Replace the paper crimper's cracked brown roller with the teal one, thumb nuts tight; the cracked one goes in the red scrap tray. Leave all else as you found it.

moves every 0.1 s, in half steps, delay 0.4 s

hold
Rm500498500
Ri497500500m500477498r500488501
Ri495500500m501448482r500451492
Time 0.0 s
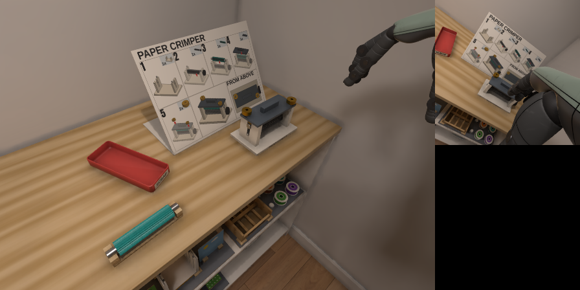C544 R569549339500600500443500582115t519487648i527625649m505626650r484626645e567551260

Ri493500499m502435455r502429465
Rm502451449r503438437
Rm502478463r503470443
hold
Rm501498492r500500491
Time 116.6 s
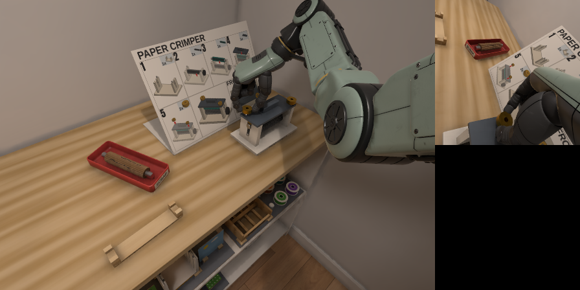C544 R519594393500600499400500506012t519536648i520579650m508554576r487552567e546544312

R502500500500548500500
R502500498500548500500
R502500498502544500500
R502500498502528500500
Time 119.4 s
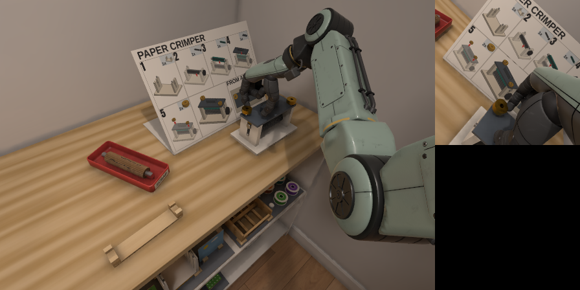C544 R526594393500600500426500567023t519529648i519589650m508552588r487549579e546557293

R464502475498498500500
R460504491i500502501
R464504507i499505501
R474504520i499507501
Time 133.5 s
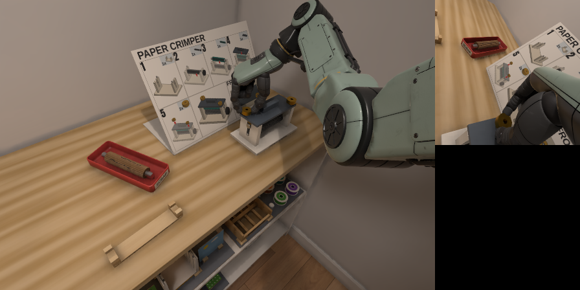C544 R518595394500600500401500514011t518533649i521575650m508553581r487549572e546546309

R500500500500560498500
R500500498500560498500m500501499r500501499
R502500498500562500500
R502500500502562500500
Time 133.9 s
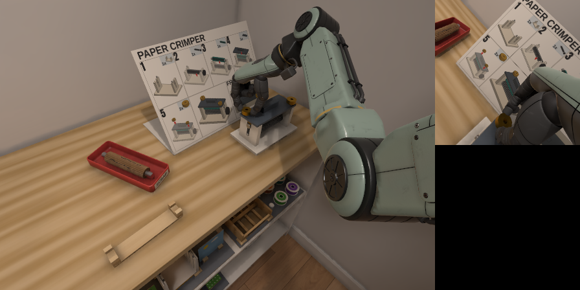C544 R518595394500600500418500558011t518534648i521575650m508553577r487550569e544555296

R502500498502560498500
R502498498500560498500t505514496
R502500498498562498500
R502500498500562498500
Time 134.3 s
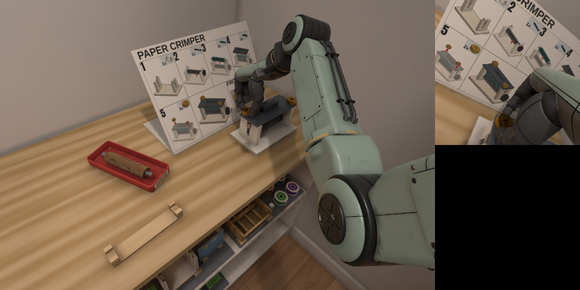C544 R518595394500600499453500589012t517534648i521575650m508554576r487551567e541560286

R502498498500562500500t508514497i502486495
R502500496498562500500
R500500496498562498500
R500498496498562498500t510515497
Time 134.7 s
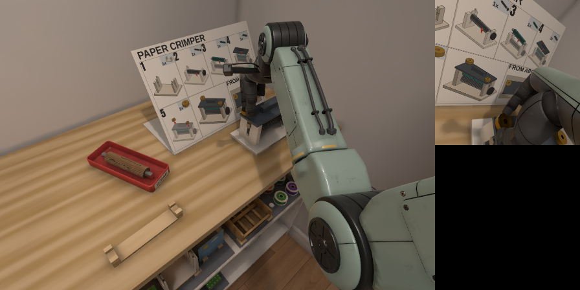C544 R518595394500600500498500600012t516534648i521575650m508555576r487551567e537561282

R498498496498558498500
R494498500500536498500
R492500502t511514497
R490498502498502500500
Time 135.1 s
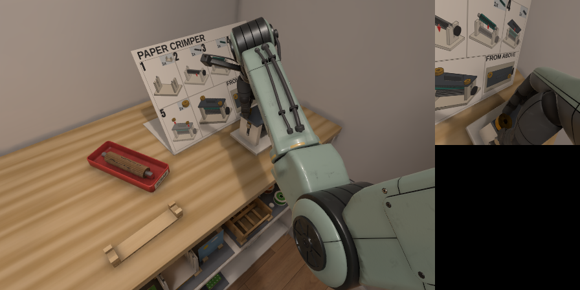C544 R519595394500600500544500590012t514534648i522575650m508555576r487551567e532560284

R492498502
R492500502498502502500t513514497i502487497
R492500504498516502500
R494500506498530500500
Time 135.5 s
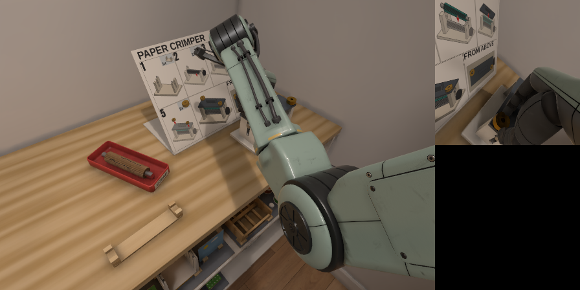C544 R520595393501600501567499574011t514535648i521575650m508555576r487551567e529558288

R496500506500536500500
R498500504498538500500
R498500502498538500500
R498502502498536500500
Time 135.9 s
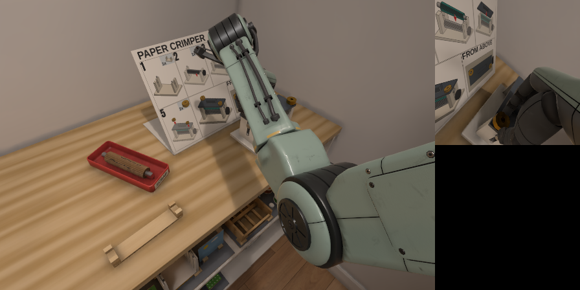C544 R520595393500600500571500571011t514535648i521575650m508555576r487551567e528557289

R498500502498524500500
hold
hold
R500500500t509512497i500490497
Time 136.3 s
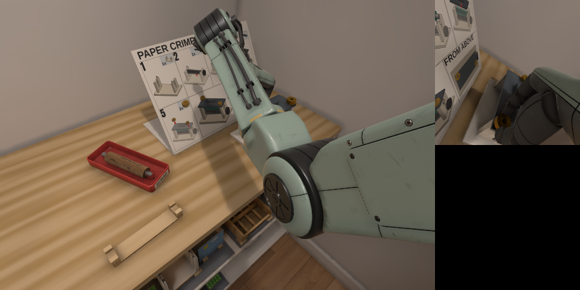C544 R519595393500600501587499549013t518533649i522575650m508555576r487551567e524553295

R500498500t503504499i500496499
Rt500499500i500501500
R498492500500502502500
R498474500i500501500
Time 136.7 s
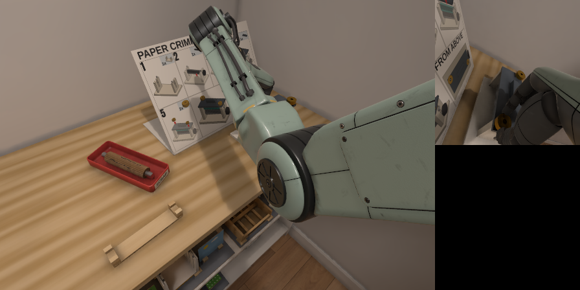C544 R519595394501600500592500540013t516533649i522575650m508555576r487551567e523551298

R500454498500496500500t500499500
R502442486500482500500t501497500i499504500m500499503r500499502
R504436476500468500500t502494500i499507500m500498508r500499506
R507428466498458500500t503492500i499510499m500498509r500499506
R507426462498456500500t503491500i499511499m499499509r500499507
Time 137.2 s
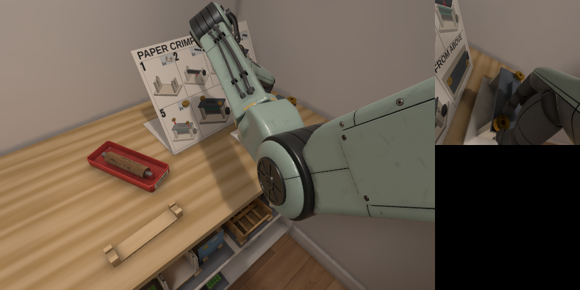C544 R519592394500600500592500539015t516532649i522577651m508555576r487551567e523551299

R507440468500464498500t502490500i499511500m499500506r500499506
R504458476500472498500t501489500i499511500r500499505
R502478488498486500500i499508500m500500502r500499504
R500494498498496500500t500496500i500505500
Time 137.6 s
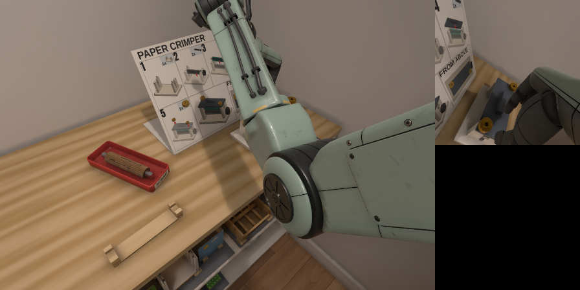C544 R519578389500600500581500559022t518527649i521583650m509552583r487550572e525554294

Rm500500501
hold
hold
hold
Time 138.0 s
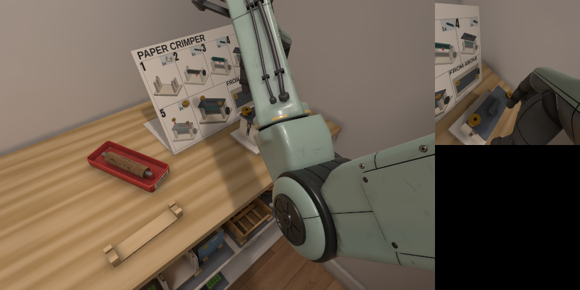C544 R521568384500600500567500574041t519515649i519597650m508552588r487549579e527557290

hold
hold
hold
hold
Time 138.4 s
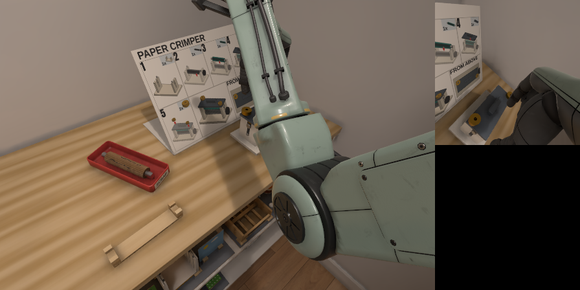C544 R521568384500600500567500574043t519514649i520599650m508552589r487548580e527557290

hold
hold
hold
hold
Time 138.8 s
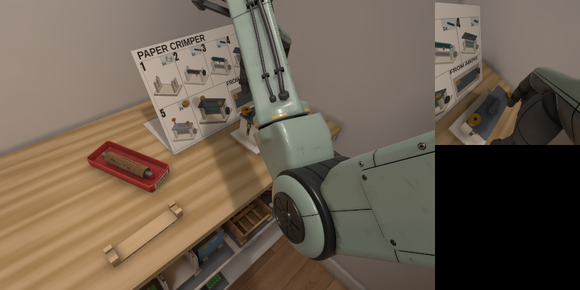C544 R521568384500600500567500574043t519514649i520599650m508552589r487548580e527557290

hold
hold
hold
hold
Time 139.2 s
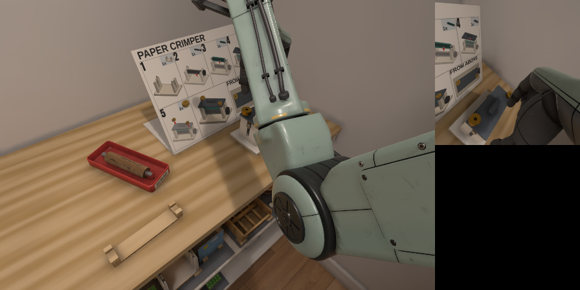C544 R521568384500600500567500574043t519514649i520599650m508552589r487548580e527557290

done
